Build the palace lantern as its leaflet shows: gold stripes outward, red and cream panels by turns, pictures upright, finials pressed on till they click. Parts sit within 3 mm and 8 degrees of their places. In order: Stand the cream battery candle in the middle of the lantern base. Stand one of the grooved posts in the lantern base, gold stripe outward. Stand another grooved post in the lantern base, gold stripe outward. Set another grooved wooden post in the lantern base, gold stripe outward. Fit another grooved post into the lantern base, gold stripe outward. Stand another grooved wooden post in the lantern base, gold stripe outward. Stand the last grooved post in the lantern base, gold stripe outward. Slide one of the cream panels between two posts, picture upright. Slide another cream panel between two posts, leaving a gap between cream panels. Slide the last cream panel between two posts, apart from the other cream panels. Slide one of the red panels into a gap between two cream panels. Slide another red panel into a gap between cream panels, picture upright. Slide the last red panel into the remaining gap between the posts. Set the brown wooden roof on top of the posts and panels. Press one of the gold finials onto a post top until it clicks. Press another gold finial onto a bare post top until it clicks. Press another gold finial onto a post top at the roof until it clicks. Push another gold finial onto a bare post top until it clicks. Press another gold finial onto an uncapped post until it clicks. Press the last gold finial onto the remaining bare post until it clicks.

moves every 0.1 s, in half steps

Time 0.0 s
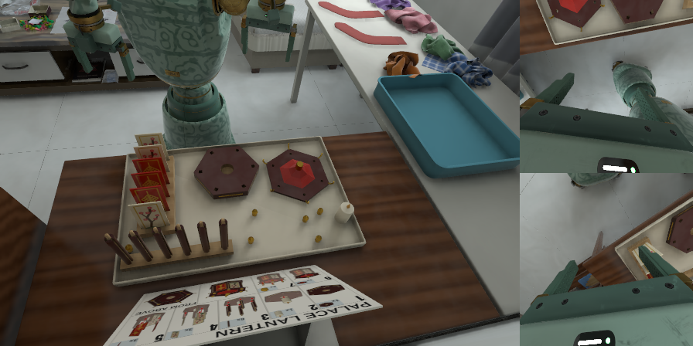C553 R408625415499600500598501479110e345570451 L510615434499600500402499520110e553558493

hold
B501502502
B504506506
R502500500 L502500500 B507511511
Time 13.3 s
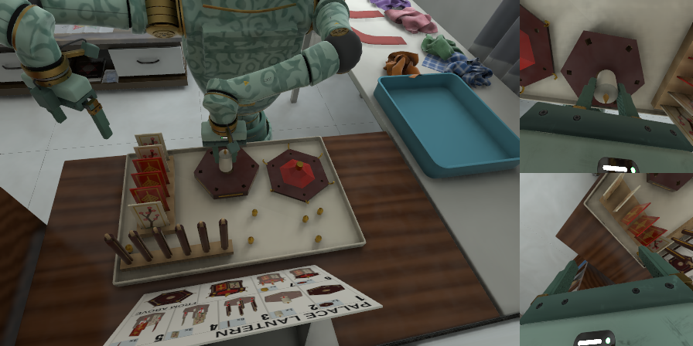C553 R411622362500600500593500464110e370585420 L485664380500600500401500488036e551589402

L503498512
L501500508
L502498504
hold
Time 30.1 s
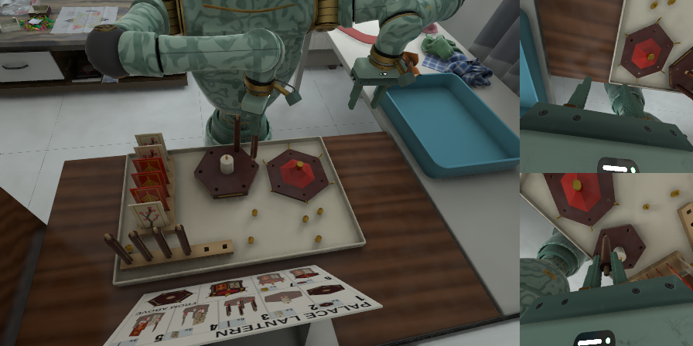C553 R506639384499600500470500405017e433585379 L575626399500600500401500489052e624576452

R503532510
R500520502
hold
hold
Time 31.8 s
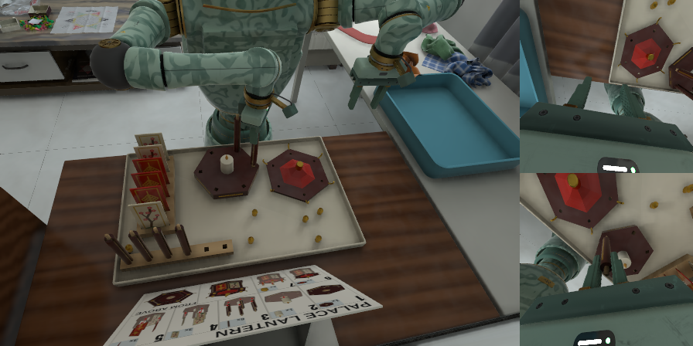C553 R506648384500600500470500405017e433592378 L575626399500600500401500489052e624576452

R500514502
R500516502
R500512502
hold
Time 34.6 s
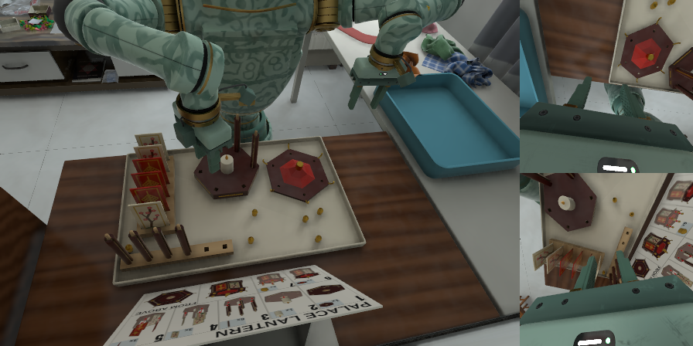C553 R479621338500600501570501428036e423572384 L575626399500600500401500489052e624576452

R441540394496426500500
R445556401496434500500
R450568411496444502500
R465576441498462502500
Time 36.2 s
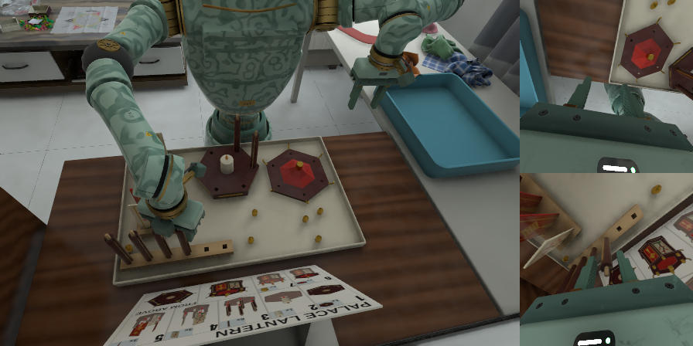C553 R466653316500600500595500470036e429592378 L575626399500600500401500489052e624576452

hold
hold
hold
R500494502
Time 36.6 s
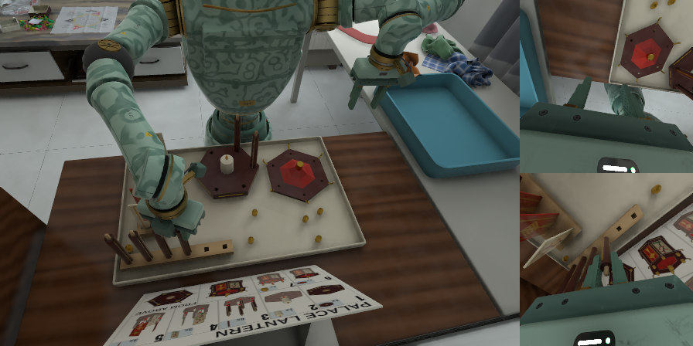C553 R466653316500600500595500470017e430592378 L575626399500600500401500489052e624576452

R500476502
R500452502
R502430504
R503422508500506500500
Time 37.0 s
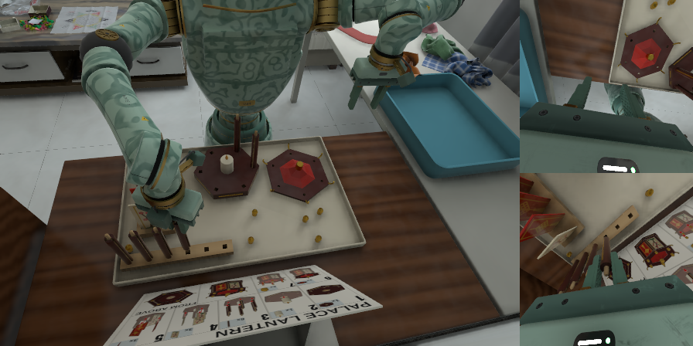C553 R466645316500600500595500470017e430587379 L575626399500600500401500489052e624576452

R514436523500524500500
R526458542500546500500
R535474555502570500500
R537482559502588500500
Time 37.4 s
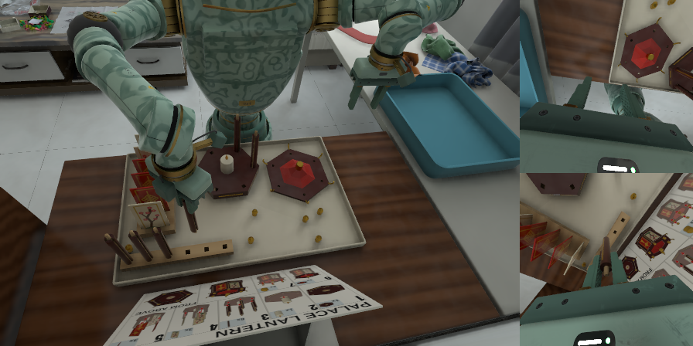C553 R472634325499600500577500436017e427581381 L575626399500600500401500489052e624576452

R539488560502596500500
R539494560502600498500e484504501
R539496562502600498500e484510501
R537498561502600500500
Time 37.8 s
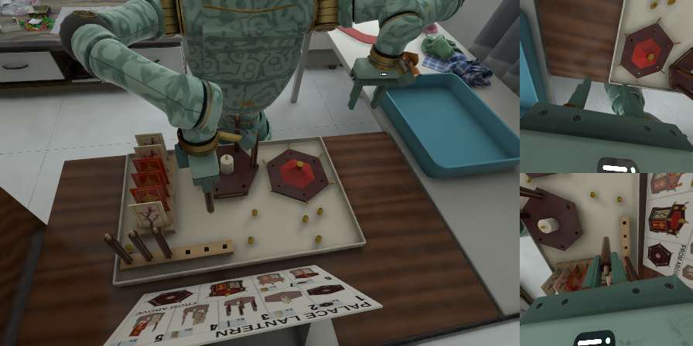C553 R479633335500600500525500403017e423581382 L575626399500600500401500488052e624576452

R539498562502600500500
R541500562502600500500
R539502560502600500500
R539502560502600500500
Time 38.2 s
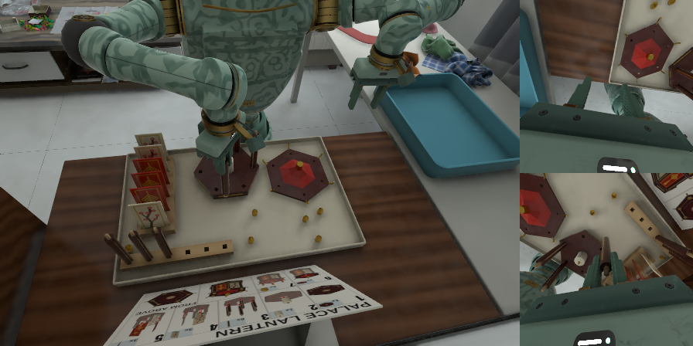C553 R489633349500600500447500415017e423582381 L575626399500600500401500488052e624576452

R537504559500600500500
R537508561500598500500
R537516559502586500500
R535522555502568500500e521534490
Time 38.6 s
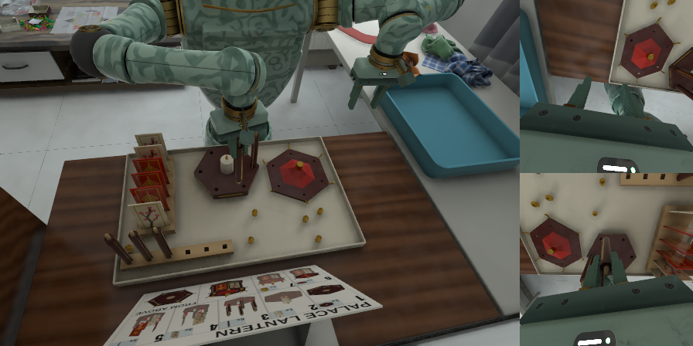C553 R497636361500600500407500464017e426586380 L575626399500600500401500489052e624576452

R525532538502540500500
R514538521500518500500
R505532508
R502520504
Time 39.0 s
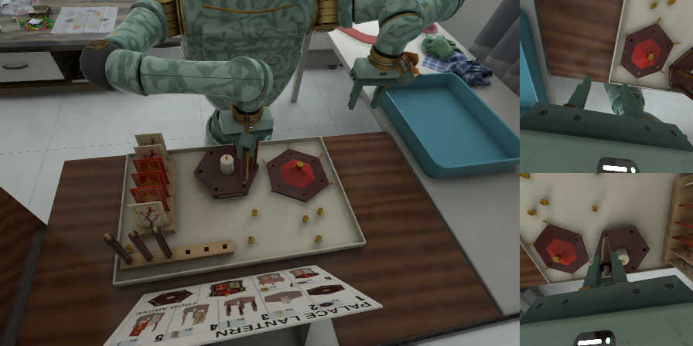C553 R499643365500600500403500477017e428593378 L575626399500600500401500489052e624576452

R500508502
hold
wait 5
R498506500
R498512500
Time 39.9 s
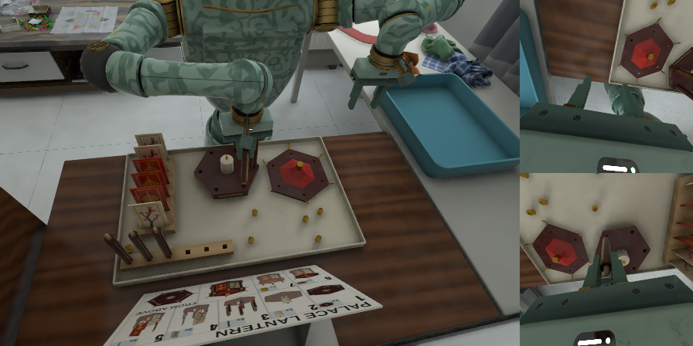C553 R499644365500600500403500477017e428594378 L575626399500600500401500488052e624576452

R500514502
R500514502
R500512502
R500510500
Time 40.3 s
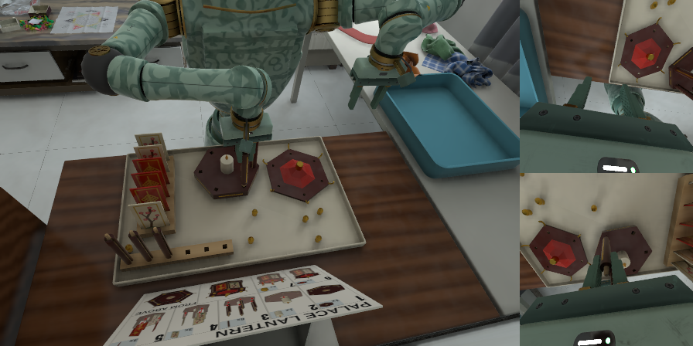C553 R499647366500600500403500477017e428596378 L575626399500600500401500489052e624576452

R500510500
R500512502
R498516502
R498516502
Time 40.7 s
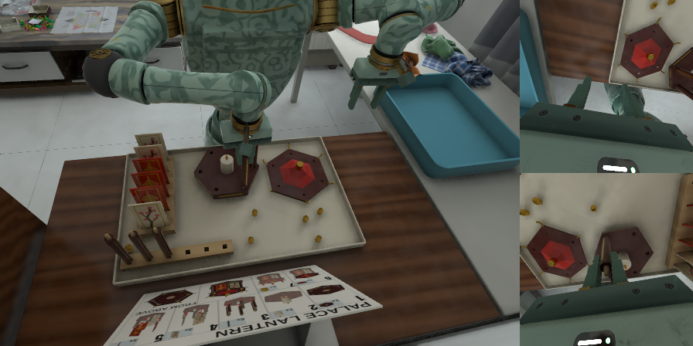C553 R499650366500600500403500476017e428597378 L575626399500600500401500489052e624576452

R500512500
R500506500
hold
hold
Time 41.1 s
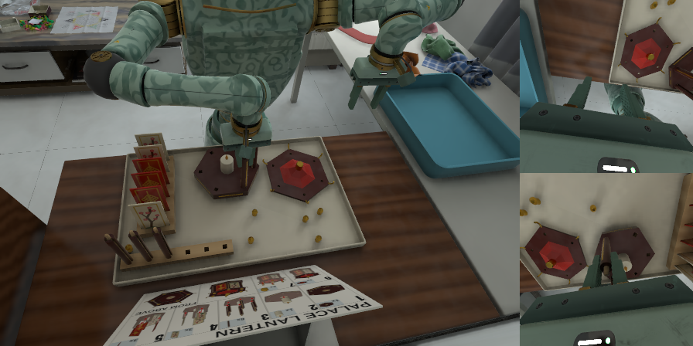C553 R499651366500600500403500477017e428598378 L575626399500600500401500488052e624576452

R500502500500500500515
hold
hold
hold
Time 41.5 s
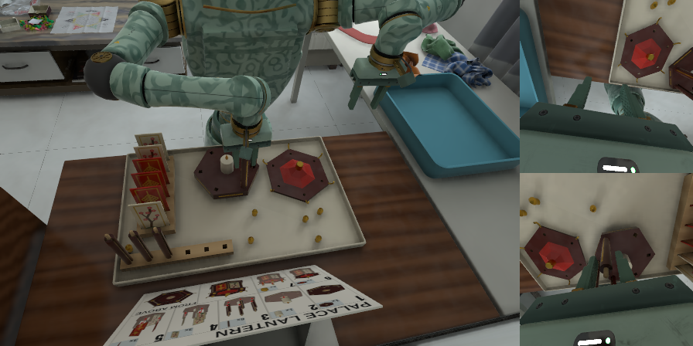C553 R499652365500600500403500477032e428598378 L575626399500600500401500488052e624576452

R500494502
R500470502
R498442502
R498420500500504500500
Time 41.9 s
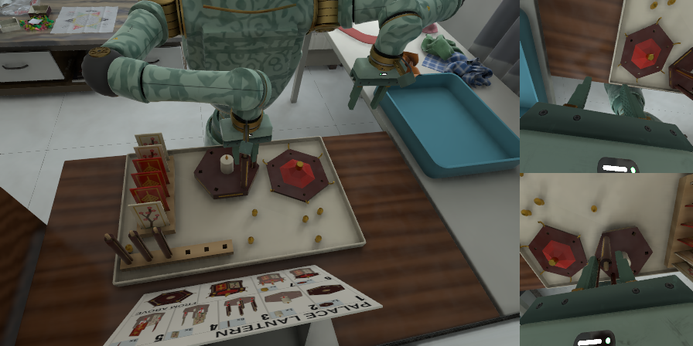C553 R499646365500600500403500477032e428595378 L575626399500600500401500489052e624576452

R494412495500512500504
R484418480502534500500
R469434465502556500500
R458452452500578500500
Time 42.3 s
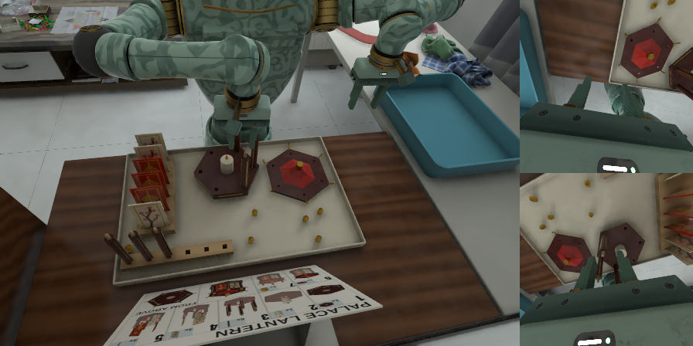C553 R496630361500600501400500499036e426586380 L575626399500600500401500488052e624576452

R451464445500592500500
R449474441500596500500
R447482439500598502500
R447488437500598502500
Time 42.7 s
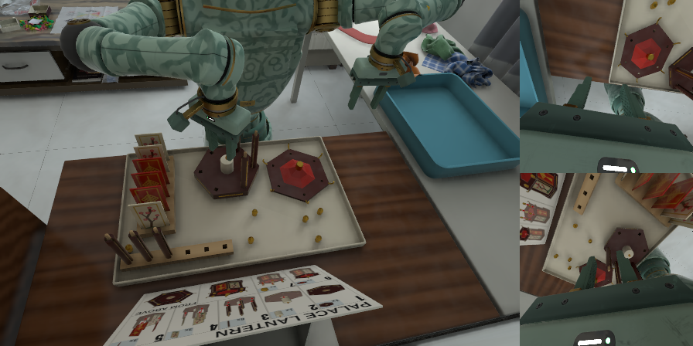C553 R486624349500600500422500563036e422584381 L575626399500600500401500489052e624576452

R445492437500598500500
R445496437500596500500
R445500437500596502500e498514498
R445504437500598502500
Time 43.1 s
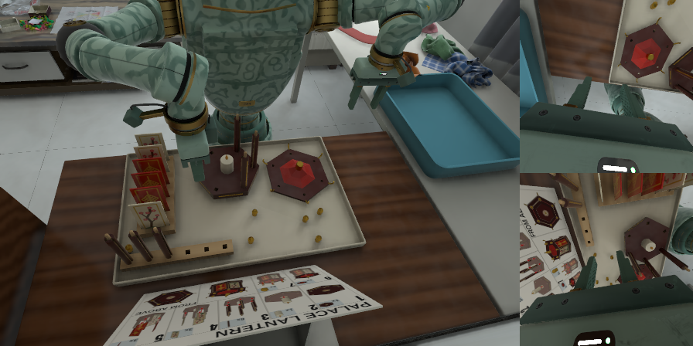C553 R474623336500600501481499598036e420586381 L575626399500600500401500488052e624576452

R445510439500598500500
R447514439500598500500
R449520439500596502500
R451530441500592502500
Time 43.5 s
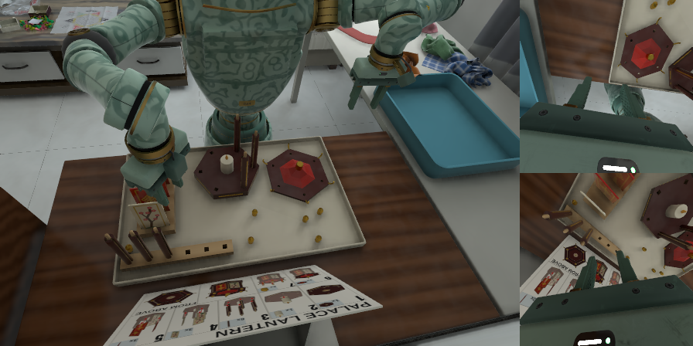C553 R463626323500600501550499586036e422589380 L575626399500600500401500488052e624576452

R454540448498582502500
R465556459498560500500
R478566474498536500500
R491568487
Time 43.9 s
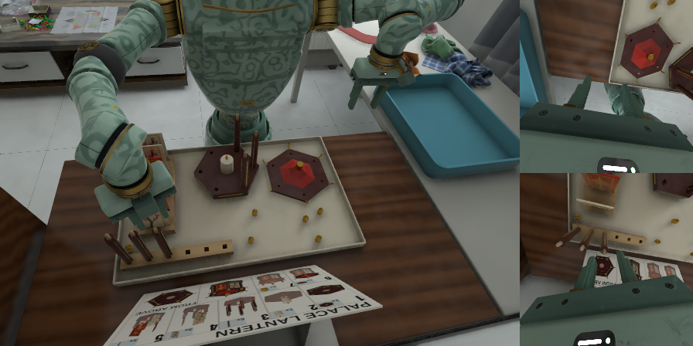C553 R456635315500600501582499557036e425595379 L575626399500600500401500489052e624576452

R496564496498504502500
R500558500
R500552500
R500536500
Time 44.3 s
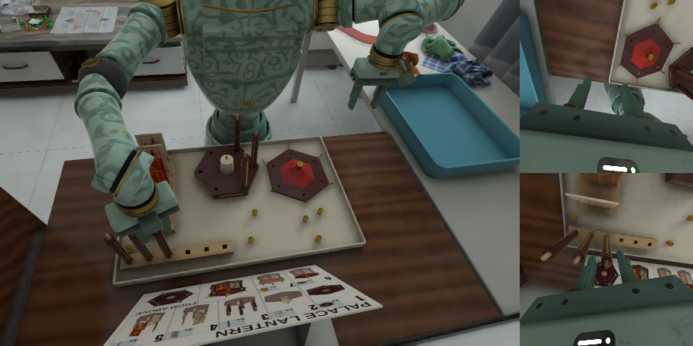C553 R455649314499600500584501554036e423603379 L575626399500600500401500489052e624576452

R500520502
R500508502
hold
hold
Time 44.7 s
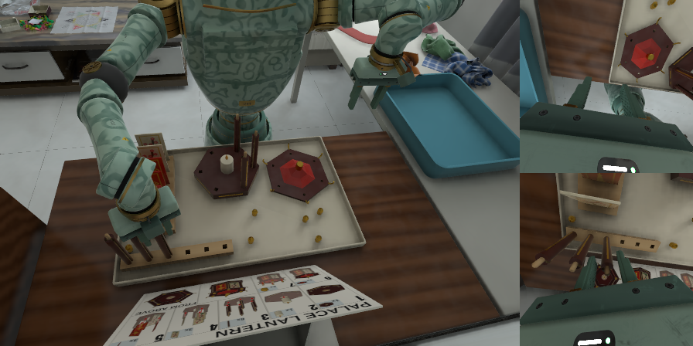C553 R455652314499600500584501554036e423604379 L575626399500600500401500488052e624576452

hold
R500498502500500500464
hold
hold
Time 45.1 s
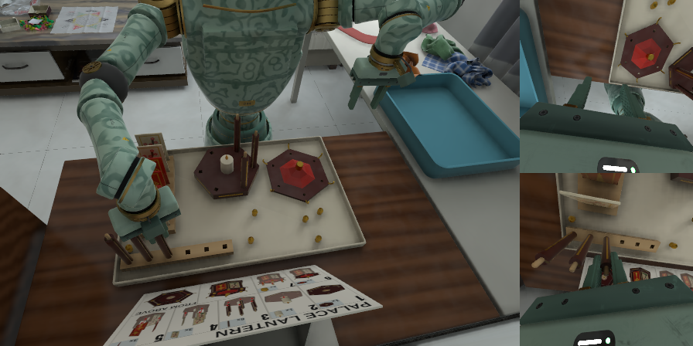C553 R455652314499600500584501554017e423604379 L575626399500600500401500489052e624576452

hold
R500486500
R500466500
R502444502
R502428502
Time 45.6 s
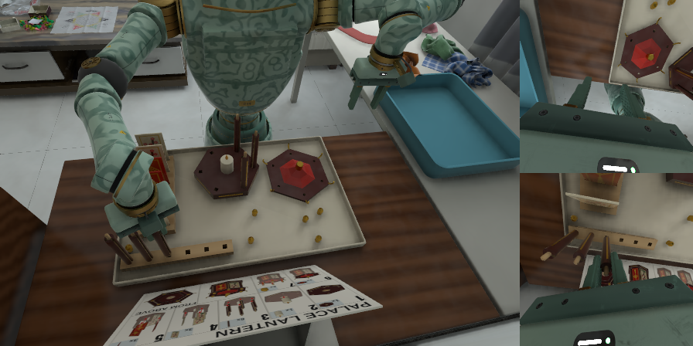C553 R455648314499600500584501554017e423601379 L575626399500600500401500489052e624576452

R503428516500498500500
R507444539500494500500
R514462569502488500500
R521474600502482498500
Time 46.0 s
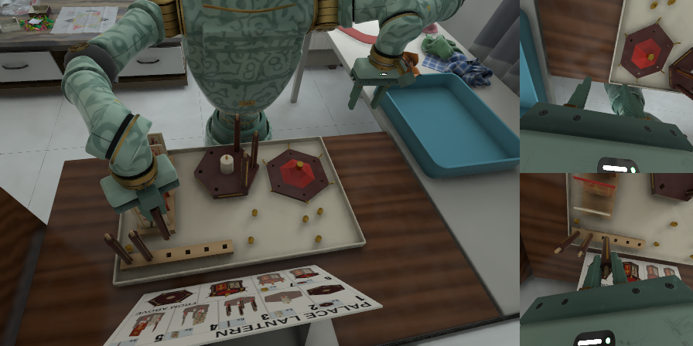C553 R457635321499600499582501557017e417595380 L575626399500600500401500489052e624576452

R525482623502478498500
R527490631502476500500
R527494631502476500500
R527498629504476500500
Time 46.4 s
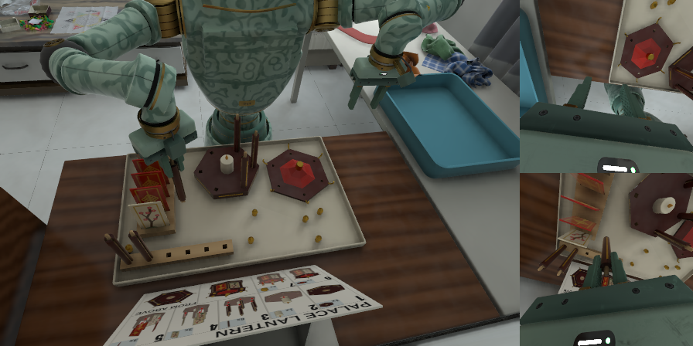C553 R462632343500600498573502568017e404597385 L575626399500600500401500489052e624576452

R527500629504474500500
R527502629502474500500
R527506631502476498500
R527510629502476498500
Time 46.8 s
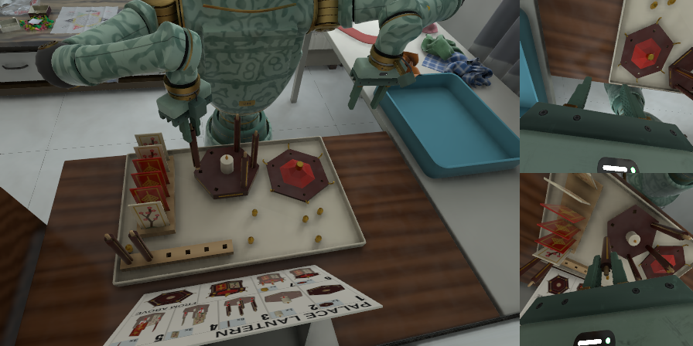C553 R468632372500600498558501581017e400600387 L575626399500600500401500488052e624576452

R525516621504478500500
R522524610504482500500
R517530582502488500500
R510536545e510524495
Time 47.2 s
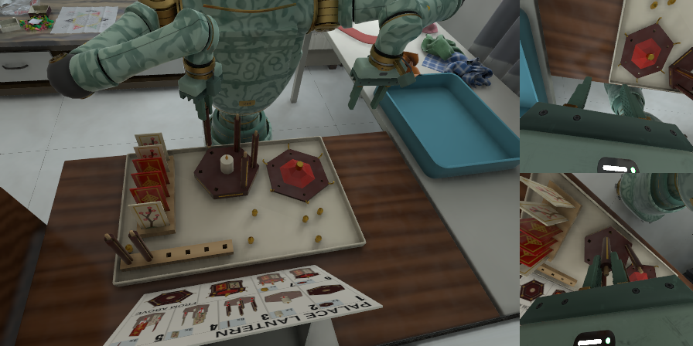C553 R473637394500600499547501588017e405606385 L575626399500600500401500488052e624576452

R504534518502498498500
R499524506
R500512502
hold
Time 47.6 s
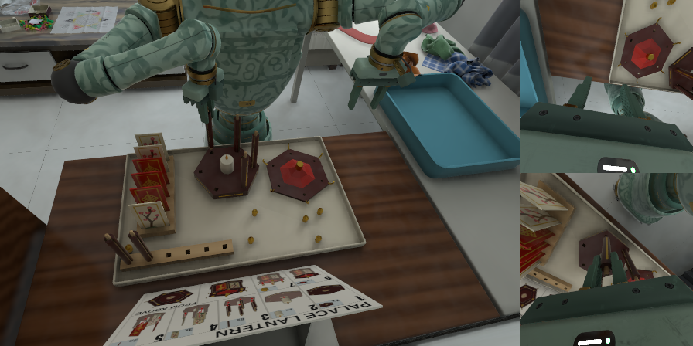C553 R473642396501600500547500589017e404609385 L575626399500600500401500489052e624576452

hold
hold
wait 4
R500506500
R500512500
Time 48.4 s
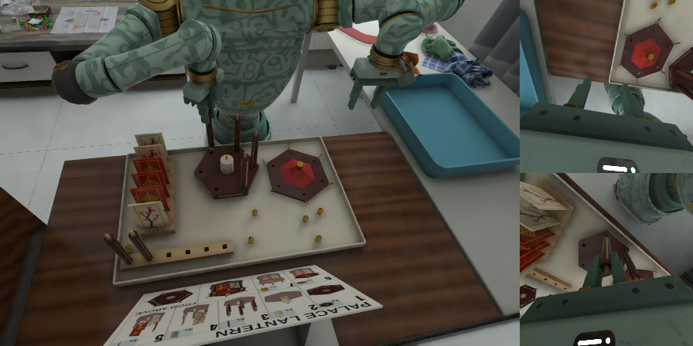C553 R473643396501600500546500589017e404609385 L575626399500600500401500488052e624576452

R498514500
R498514500
R500514500
R500512500
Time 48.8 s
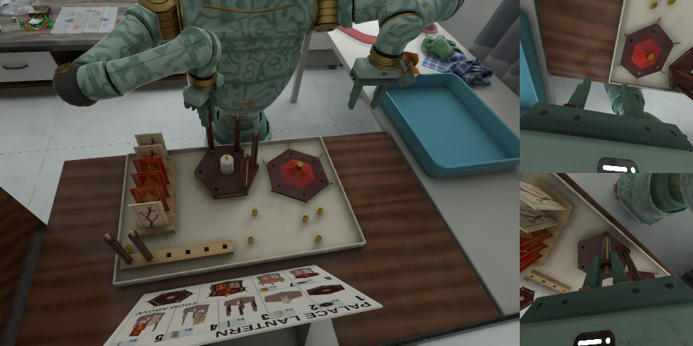C553 R473646396501600500546500589017e404611385 L575626399500600500401500489052e624576452

R500510500
R500512502
R500514502
R500516500
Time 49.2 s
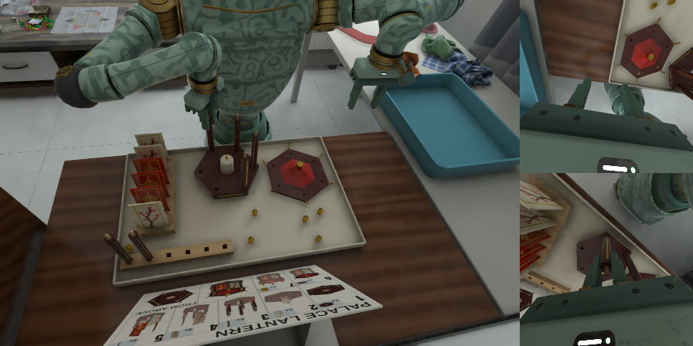C553 R473649396501600500546500589017e404613386 L575626399500600500401500489052e624576452

R498512500
R498506500
hold
hold
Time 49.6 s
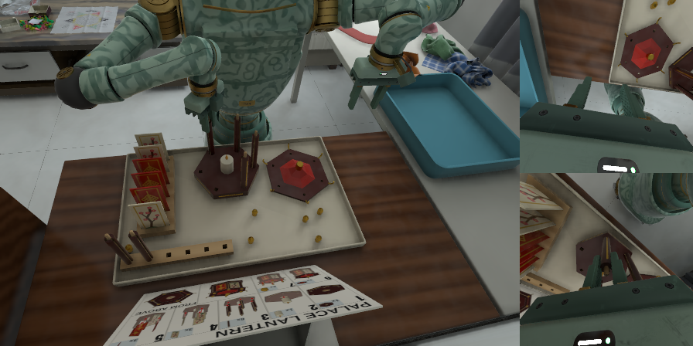C553 R473650396501600500546499589017e403614386 L575626399500600500401500489052e624576452

R500502500500500502515
hold
hold
R500498502
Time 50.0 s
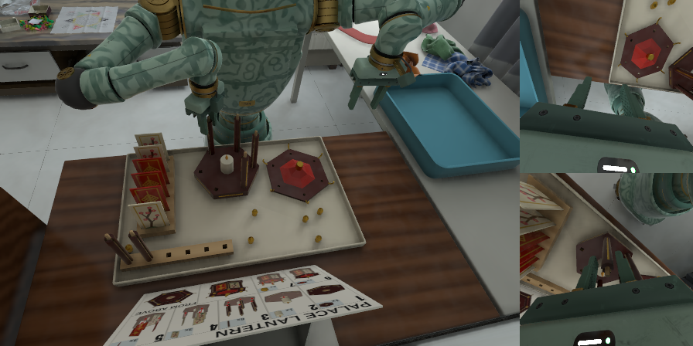C553 R473651395500600500546500589032e403614386 L575626399500600500401500488052e624576452

R500484502
R500458502
R500424502
R500394502
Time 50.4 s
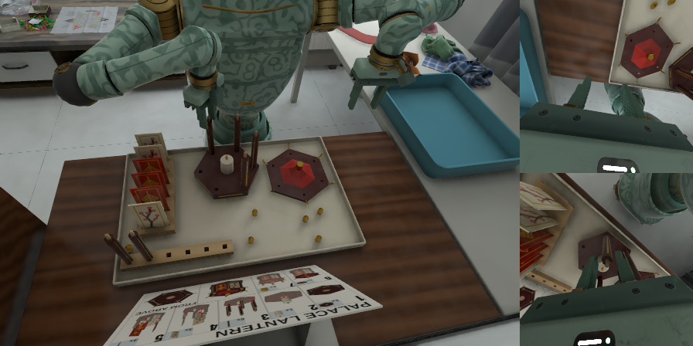C553 R473645396500600500546500589032e404609385 L575626399500600500401500488052e624576452

R497386494
R492394477500502500500
R482418448500508500504
R470442413500516500500
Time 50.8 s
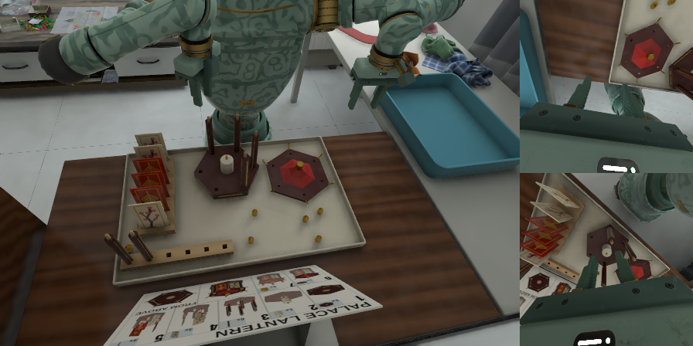C553 R472621390501600500548500587034e404594385 L575626399500600500401500489052e624576452

R460466388500520500500
R457484376500522500500
R455496372498524500500
R455506372498524500500
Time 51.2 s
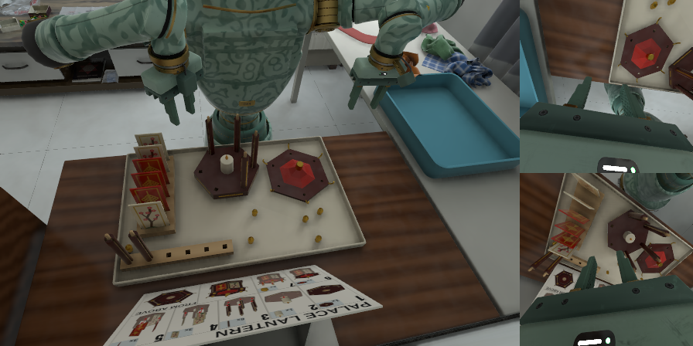C553 R463617366501600501561499579036e399588389 L575626399500600500401500489052e624576452

R455512374498524502500
R455518374498524502500
R457526374498524502500
R455534374498524502500
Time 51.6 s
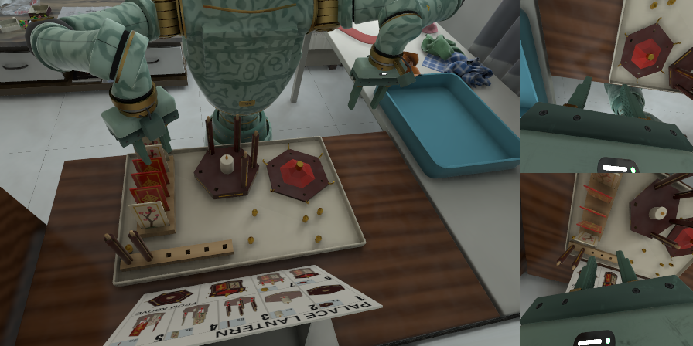C553 R454620340501600501574499568036e403587387 L575626399500600500401500488052e624576452

R457542378498522502500
R458554382496520502500
R466568403496518502500
R476580432496512502500
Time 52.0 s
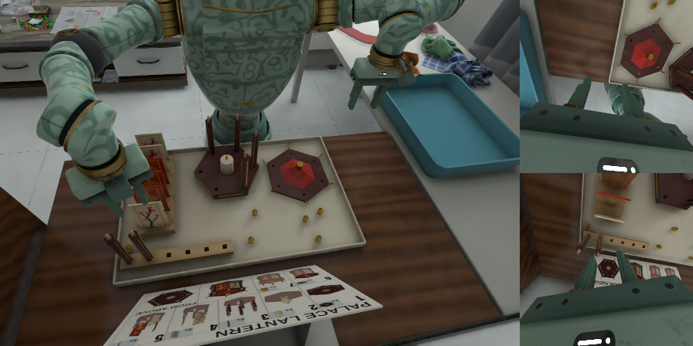C553 R446629319500600501582499557036e416591381 L575626399500600500401500488052e624576452

R485580463
R493574483498502502500
R496564496
R498556500
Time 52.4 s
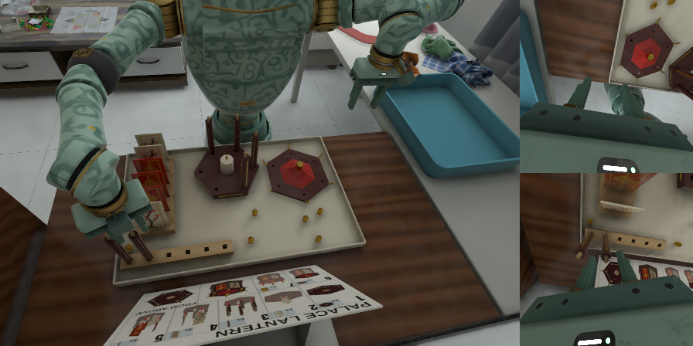C553 R444646312500600501584500554036e420599379 L575626399500600500401500489052e624576452

R498544500498500500500
R500530500
R500514502
R502504502
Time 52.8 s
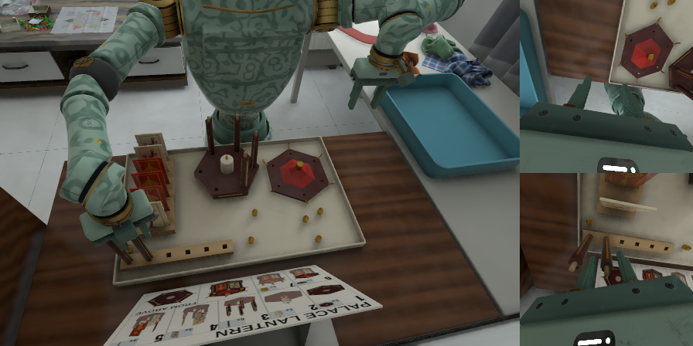C553 R444653312500600500584500554036e418603380 L575626399500600500401500488052e624576452

hold
hold
hold
R500498500500500500464
hold
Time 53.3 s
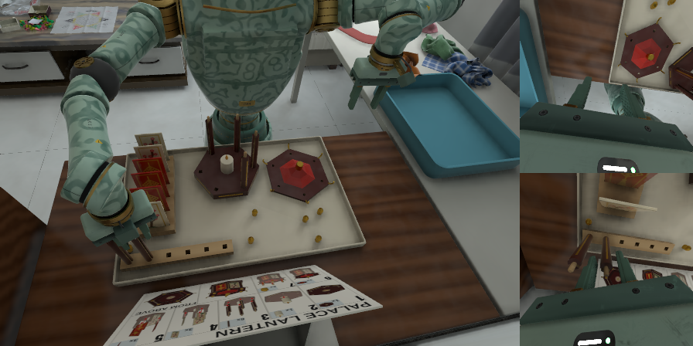C553 R444653312500600500584500554020e419603379 L575626399500600500401500488052e624576452

R500498502
hold
R498488502
R498466502
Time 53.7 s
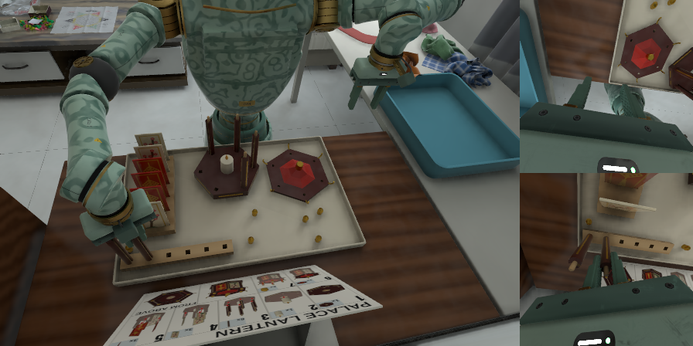C553 R444651312500600500584500554017e418602380 L575626399500600500401500489052e624576452

R500442502
R502426502
R511428511500492500500
R530444527500478500500
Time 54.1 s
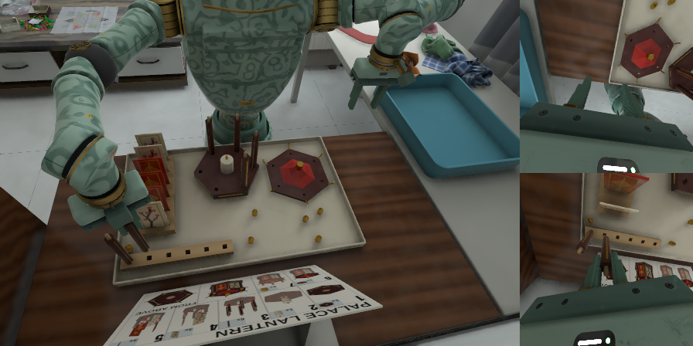C553 R445638313500600500582500557017e419595380 L575626399500600500401500488052e624576452

R552462553500458500500
R569474580500438500500
R573482601500422500500
R568488612502414500500
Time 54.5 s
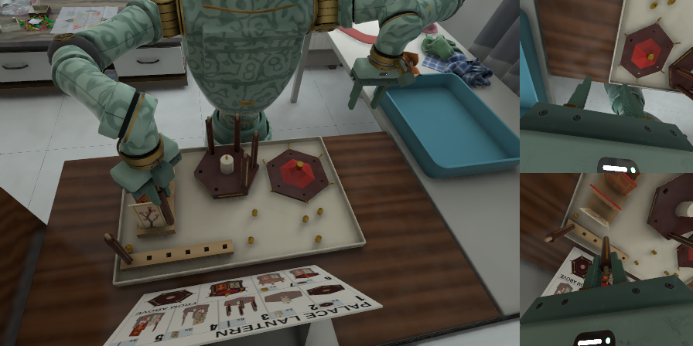C553 R459633330499600499547501588017e412592382 L575626399500600500401500489052e624576452

R556494621502412498500
R543500626502410498500e465510513
R531504629502410498500
R518508632502412500500
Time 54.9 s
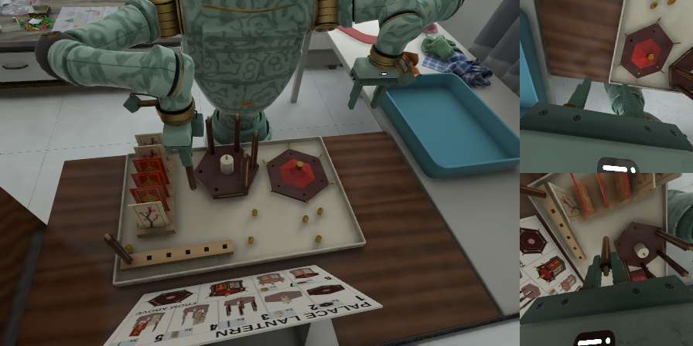C553 R467633352501600499493501600017e404594385 L575626399500600500401500488052e624576452

R505516627502420500500
R494524614504436500500
R490532585504456500500
R494538548502478500500
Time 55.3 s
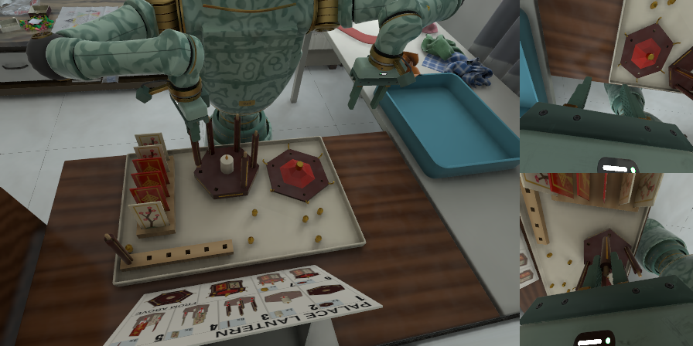C553 R467638376500600500447500585017e397596389 L575626399500600500401500489052e624576452

R496534520502492498500
R497524506
R500512502
hold
